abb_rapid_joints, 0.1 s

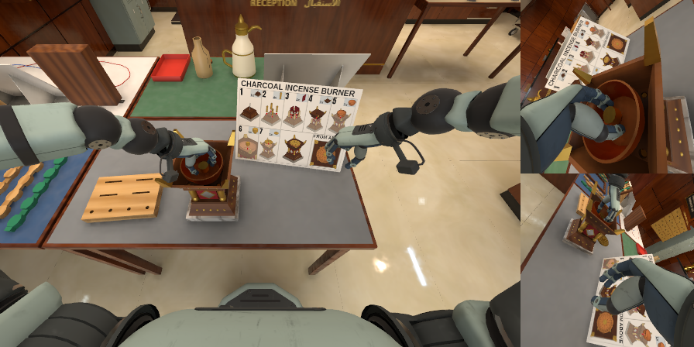R joints 164 11 -15 122 -34 -27 -59, 427 -191 270, -1 -1 -100, 50 86 -1, 26, tips 13 20 104, 20 58 105, 6 58 105, -8 34 55. L joints 139 48 38 122 29 -5 -64, 465 162 197, -1 0 -100, -70 71 1, 35, tips 13 -16 105, 20 -63 105, 6 -63 105, -8 -34 55. Torso joints 696. Base. Head 0 55. Camera 125 1 658, 57 0 -82, 0 -100 0
T_ROB_R: MoveAbsJ [164.3,10.8,-15.4,121.7,-33.9,-27.1,-58.7], vmax, fine, tool0;
T_ROB_R: g_MoveTo 25.9;
T_ROB_R: Set_thumb [12.5,19.8,104.2];
T_ROB_R: Set_index [20.3,58.1,105.2];
T_ROB_R: Set_middle [5.5,58.3,105.2];
T_ROB_R: Set_ring [-8.3,33.6,55.3];
T_ROB_L: MoveAbsJ [138.8,47.5,38.1,121.5,29.1,-5.4,-63.6], vmax, fine, tool0;
T_ROB_L: g_MoveTo 34.9;
T_ROB_L: Set_thumb [13.0,-15.6,104.6];
T_ROB_L: Set_index [20.1,-63.2,105.4];
T_ROB_L: Set_middle [5.6,-63.0,105.1];
T_ROB_L: Set_ring [-8.2,-33.6,55.0];
Set_torso [696.1];
Set_base [0.0,0.0,0.0];
Set_head [0.1,55.3];

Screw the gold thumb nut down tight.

T_ROB_R: MoveAbsJ [164.3,10.8,-15.4,121.5,-33.9,-27.3,-58.7], vmax, fine, tool0;
T_ROB_R: g_MoveTo 26.0;
T_ROB_R: Set_thumb [12.4,19.9,104.2];
T_ROB_R: Set_index [20.3,57.9,105.2];
T_ROB_R: Set_middle [5.5,58.2,105.2];
T_ROB_R: Set_ring [-8.3,33.7,55.0];
T_ROB_L: MoveAbsJ [140.4,40.3,40.5,128.2,39.7,11.0,-30.0], vmax, fine, tool0;
T_ROB_L: g_MoveTo 26.2;
T_ROB_L: Set_thumb [13.0,-20.6,104.6];
T_ROB_L: Set_index [20.1,-58.2,105.4];
T_ROB_L: Set_middle [5.6,-58.0,105.1];
T_ROB_L: Set_ring [-8.2,-33.5,54.5];
Set_head [0.0,55.3];
